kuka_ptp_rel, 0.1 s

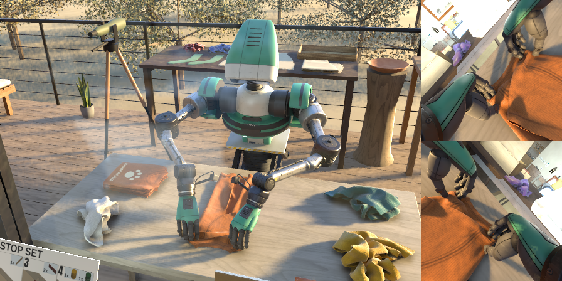R joints 96 24 -90 63 75 -50 23, 708 -69 818, -2 3 -100, 93 38 -1, 20, tips 15 28 125, 21 63 125, 4 63 125, -13 61 122, -28 62 109. L joints 86 27 -73 68 62 -55 20, 704 87 817, 1 -4 -100, -93 37 -3, 19, tips 14 -28 124, 21 -60 126, 4 -63 125, -13 -60 122, -28 -61 109. Torso joints 167. Base. Camera 1736 356 1733, -85 -29 -45, -31 95 -4

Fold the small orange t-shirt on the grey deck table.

R: PTP_REL {A1 0.01, A2 0.39, A3 0.00, A4 0.54, A5 -0.13, A6 -0.04, A7 0.19}
R: GRIP(10.2)
R: SET_thumb({thumb_x 0.0, thumb_y 2.0, thumb_z 0.1})
R: SET_index({index_x 0.0, index_y -1.2, index_z 0.0})
R: SET_middle({middle_x 0.0, middle_y -2.0, middle_z 0.1})
R: SET_ring({ring_x 0.0, ring_y -1.6, ring_z 0.0})
R: SET_little({little_x 0.0, little_y -1.5, little_z 0.0})
L: PTP_REL {A1 -0.20, A2 0.51, A3 -0.01, A4 0.85, A5 -0.21, A6 -0.04, A7 0.40}
L: GRIP(10.1)
L: SET_thumb({thumb_x 0.2, thumb_y -0.9, thumb_z 0.1})
L: SET_index({index_x 0.0, index_y 1.6, index_z 0.1})
L: SET_middle({middle_x 0.0, middle_y 2.2, middle_z 0.3})
L: SET_ring({ring_x 0.0, ring_y 1.6, ring_z 0.0})
L: SET_little({little_x 0.0, little_y 1.6, little_z 0.0})
